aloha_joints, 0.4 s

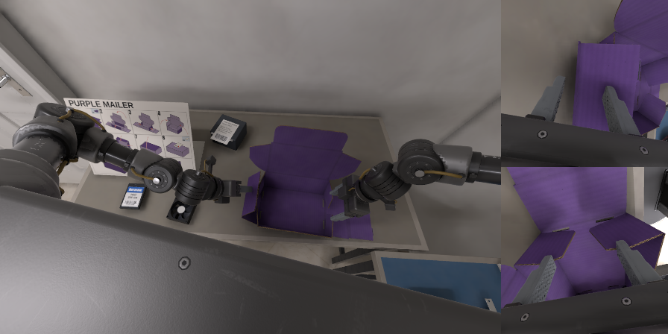R joints 77 40 -114 112 -48 -14 61, 410 -197 896, -2 27 -96, -100 -8 0, 79. L joints 58 43 -116 124 3 -46 -59, 393 114 897, 44 -50 -75, -6 -85 53, 50. Torso joints 871. Base. Camera 113 17 1550, 49 12 -86, 24 -97 0
[1.005, 0.752, -2.028, 2.157, 0.051, -0.808, -1.030, 0.45, 1.347, 0.690, -1.990, 1.955, -0.840, -0.236, 1.058, 0.72, 0.871, 0.000, 0.000, 0.000]

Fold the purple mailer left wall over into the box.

[1.008, 0.750, -2.028, 2.157, 0.045, -0.809, -1.025, 0.45, 1.299, 0.623, -1.986, 1.904, -0.824, -0.259, 1.067, 0.17, 0.870, 0.000, 0.000, 0.000]
